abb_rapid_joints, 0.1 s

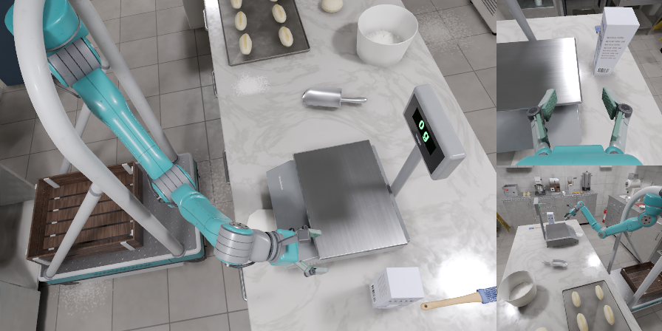R joints 57 45 85 39 -91 142, 853 -582 1061, 80 -7 -60, -7 -100 2, 77. Camera 737 -788 1930, -2 48 -88, 98 -15 -10
MoveAbsJ [57.2,45.4,85.1,39.5,-90.6,141.7], vmax, fine, tool0;
g_MoveTo 77.0;

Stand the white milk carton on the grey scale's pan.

MoveAbsJ [57.2,50.1,75.2,42.5,-82.3,139.0], vmax, fine, tool0;
g_MoveTo 95.9;
